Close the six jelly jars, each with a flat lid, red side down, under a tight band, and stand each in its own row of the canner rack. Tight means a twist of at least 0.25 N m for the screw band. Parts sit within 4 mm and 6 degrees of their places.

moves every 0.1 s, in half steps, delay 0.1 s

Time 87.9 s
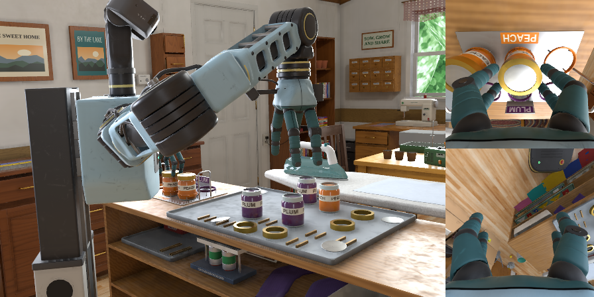C508 R529536456500600500483500599112t519434631i519566631m481566631r481434631e480513406 L440588700500600500431500572063t520540630i519460631m481460631r481540631e394522640

L537428454500466500500
L564434423500454500500e490492492
L585450398500448500500e492494494
L596470385498444499500e502500501
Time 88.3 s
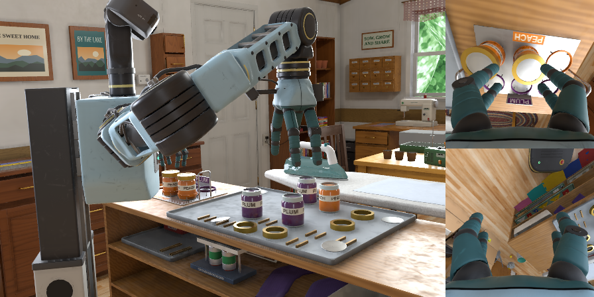C508 R529536456500600500483500599112t519434631i519566631m481566631r481434631e481513406 L445578694500600501420500560064t519540631i519460631m481460631r481540631e392520638

L603484377498444499500e512502509
L605494377498444499500
L604498375498444499500t500501500
L604500375498444499500
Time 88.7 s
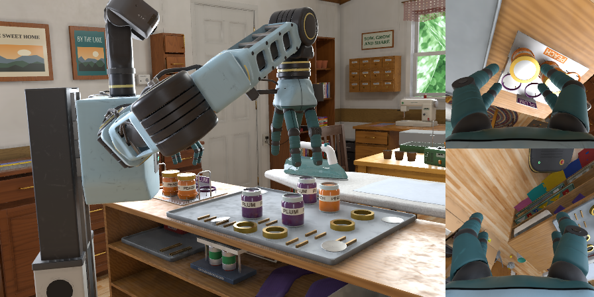C508 R529536455500600500483500599112t519434631i519566631m481566631r481434631e481513406 L461574675500600501405499533064t519540631i519460631m481460631r481540631e393520639

L604498375498444499500
L604500375498444499500
L605500377498444499500
L605500377498444499500
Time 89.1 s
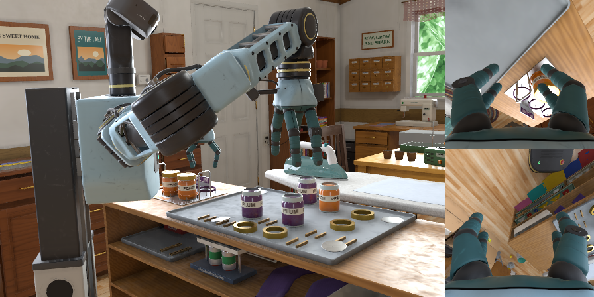C508 R529536455500600500483500599112t519434631i519566631m481566631r481434631e481513406 L479574655499600501400499501064t519541631i519460631m481460631r481540631e403521645

L604500375498444499500
L606500375499444496500
L606498375499444496500
L606498375499444496500
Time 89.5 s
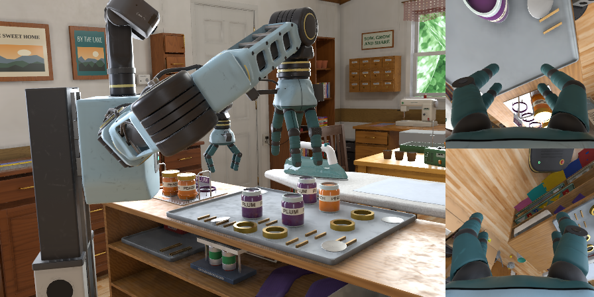C508 R529536455500600500483500599112t519434631i519566631m481566631r481434631e480513405 L496575635499600501405499469064t519541631i519460631m481460631r481540631e422524651

L604498375498444499500e655530488
L604500375498444499500e654524474
L604500375500444498500e654520458
L604500375500444498500e649512445
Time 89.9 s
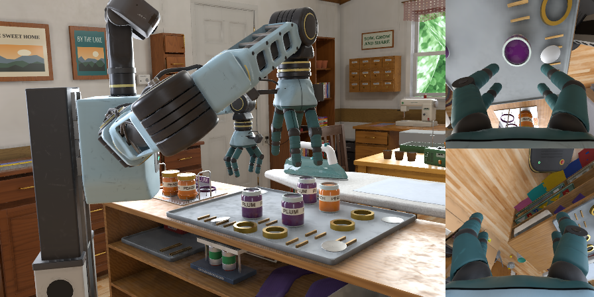C508 R529536455500600500483500599112t519434631i519566631m481566631r481434631e480513405 L513574615499600500419500441064t519541631i519460631m481460631r481540631e447530650

L604498375500444498500e640512432
L604498375500444498500e637506417
L604498375499444496500
L604500375501444496500
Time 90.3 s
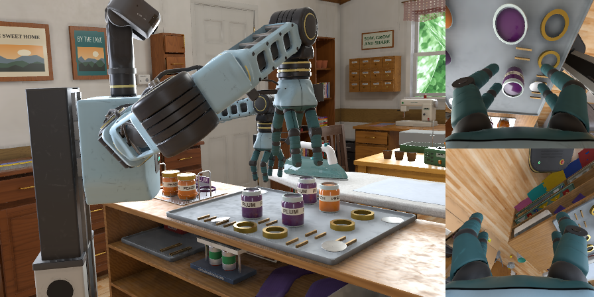C508 R529536455500600500483500599112t519434631i519566631m481566631r481434631e480513405 L531574595499600500442499418064t519541631i519460631m481460631r481540631e471532639

L604500375501444496500
L596500383501448496500
L583500398499454496500
L560498424499466496500
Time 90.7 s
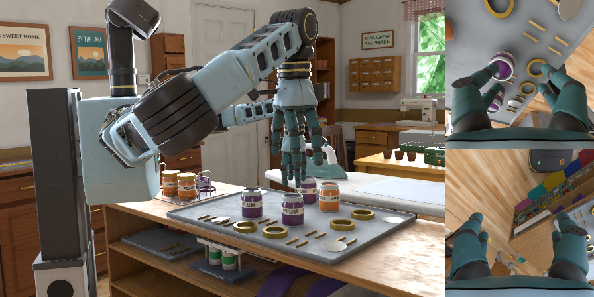C508 R529536455500600500483500599112t519434631i519566631m481566631r481434631e480513405 L548575574499600500471500404064t519541631i519460631m481460631r481540631e489532621

L533498457499480496500
hold
L501500498
hold
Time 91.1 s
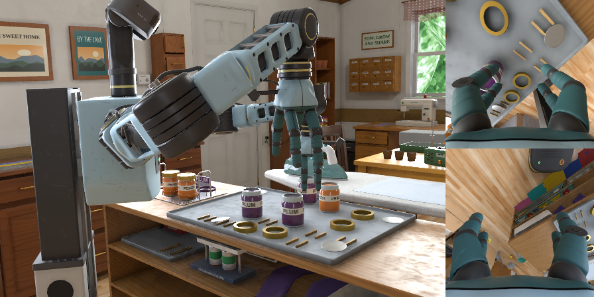C508 R529536455500600500483500599112t519434631i519566631m481566631r481434631e480513405 L556574564499600500485500401064t519541631i519460631m481460631r481540631e495531610

hold
hold
hold
L497500503
